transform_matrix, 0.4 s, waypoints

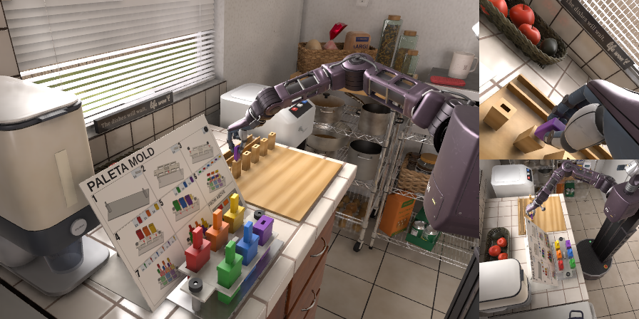R 624 -274 113, 0 0 -100, 97 -24 0, 9, tips 13 27 105, 20 49 106, 5 49 106, -8 33 56, -18 33 50. Base. Camera 353 724 643, 22 -85 -48, -96 -27 3
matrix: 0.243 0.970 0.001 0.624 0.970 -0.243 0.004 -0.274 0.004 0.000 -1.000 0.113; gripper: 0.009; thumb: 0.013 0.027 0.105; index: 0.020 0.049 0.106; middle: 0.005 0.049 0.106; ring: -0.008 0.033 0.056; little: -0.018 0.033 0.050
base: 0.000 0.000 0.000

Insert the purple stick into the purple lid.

matrix: 0.244 0.970 0.001 0.618 0.970 -0.244 0.004 -0.263 0.004 0.000 -1.000 0.182; gripper: 0.000; thumb: 0.015 0.046 0.098; index: 0.018 0.041 0.102; middle: 0.004 0.042 0.102; ring: -0.008 0.033 0.053; little: -0.018 0.033 0.048
